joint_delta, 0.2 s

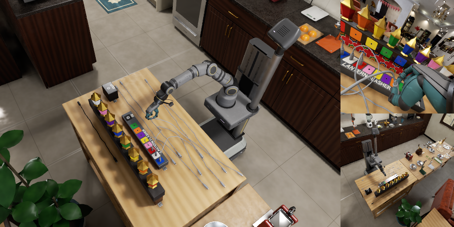R joints 33 40 39 64 -18 39 13, 673 -49 129, 14 23 -96, 98 -17 10, 4, tips 15 27 90, 16 49 91, 6 38 53. Torso joints 416. Base. Camera 1178 745 1444, -38 -47 -80, -82 57 5

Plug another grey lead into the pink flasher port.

R493532511491545459556496t501504499i501496498m500500500 B500500500
